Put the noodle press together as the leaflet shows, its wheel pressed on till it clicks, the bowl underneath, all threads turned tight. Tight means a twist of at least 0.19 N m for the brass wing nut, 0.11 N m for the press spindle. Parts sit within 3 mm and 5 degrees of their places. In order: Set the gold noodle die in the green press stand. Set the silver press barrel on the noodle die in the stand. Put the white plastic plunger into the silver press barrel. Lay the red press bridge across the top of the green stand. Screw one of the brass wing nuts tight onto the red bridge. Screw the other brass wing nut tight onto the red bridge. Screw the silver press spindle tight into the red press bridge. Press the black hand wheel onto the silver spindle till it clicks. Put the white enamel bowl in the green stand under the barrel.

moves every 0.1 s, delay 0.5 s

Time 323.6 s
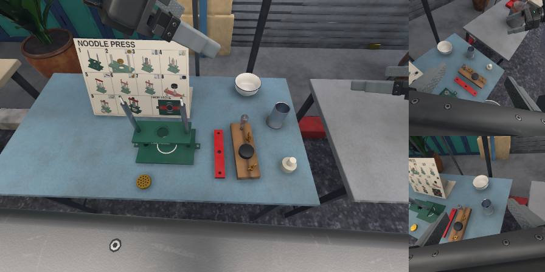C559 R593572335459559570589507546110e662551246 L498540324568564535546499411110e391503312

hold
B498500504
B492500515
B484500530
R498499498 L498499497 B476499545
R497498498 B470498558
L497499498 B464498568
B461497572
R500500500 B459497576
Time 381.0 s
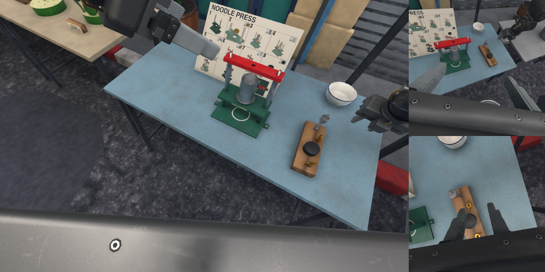C559 R625619333523591535578504438040e654534273 L498540324568564535546499411110e391503312

hold
hold
B502500506
B508500521
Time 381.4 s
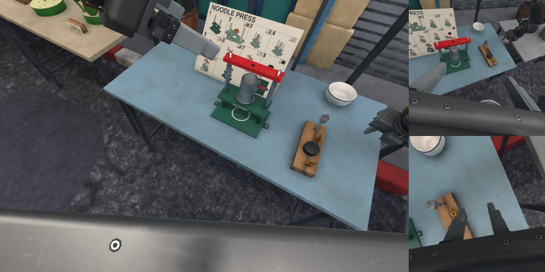C559 R633624329524591534575505434040e657538268 L498540324568564535546499411110e391503312

R499500501 B516501540
L497501503 B521501552
R497500504 B522501552
B517501541
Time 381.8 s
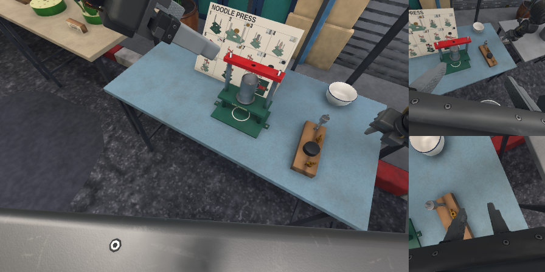C559 R633624329524591534575504434040e657538268 L498540324568564535546499411110e391503312

B509500523
R502499496501500500500
R503499495 L503498495
hold
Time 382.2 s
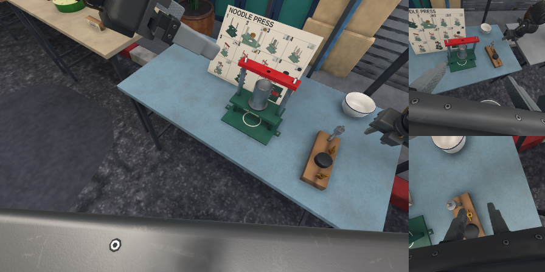C559 R633624329524591534575505434040e656538268 L498540324568564535547499412110e391503312

hold
hold
hold
hold
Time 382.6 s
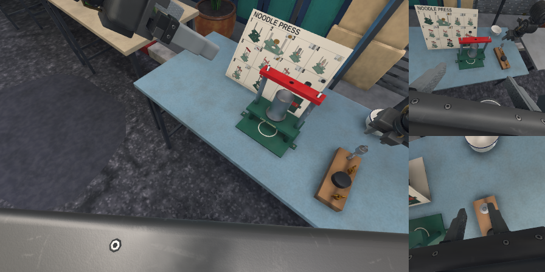C559 R633624329525591533575504434040e657538267 L498541324568564535546498411110e391504311

hold
hold
hold
hold
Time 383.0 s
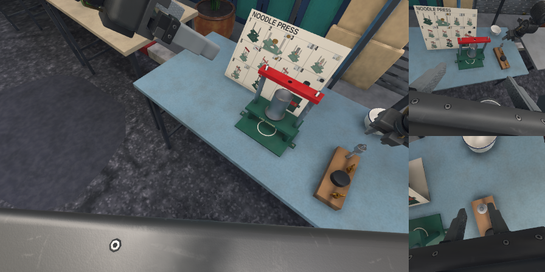C559 R633624329525591534575504434040e657538267 L498541324568564535547498411110e391503312

R495506490496500503500
R490512481492500506500
R488518475488500508500
R489521475486500510500
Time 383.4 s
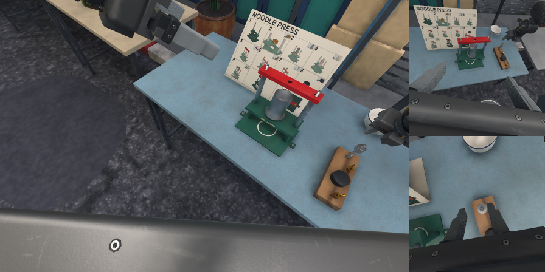C559 R633624329524591534575505434040e657538267 L498540324568564535547499411110e391503312

R493523478485500511500
R497525482485500512500
R502528486486500511500
R505530490488500509500e498514508
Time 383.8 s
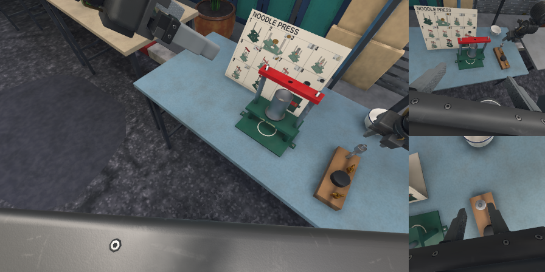C559 R631626326521593530575504434040e657538267 L498540324568564535546499411110e391503312

R505527495492500506500e500515505
R503521498e499516504
R501512499
hold
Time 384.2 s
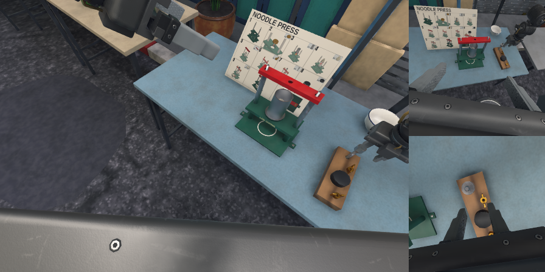C559 R629634318509599512575501433040e657541267 L498540324568564535546499411110e391503312

hold
R499500500
hold
R500505501
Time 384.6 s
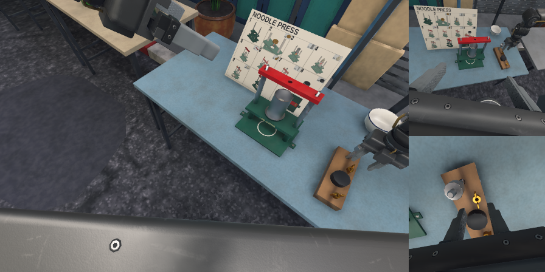C559 R630644315500600500575500433040e657546269 L498540324568564535547499411110e391503312

R500513501500499500500
R500522501
R500527500
R500525500
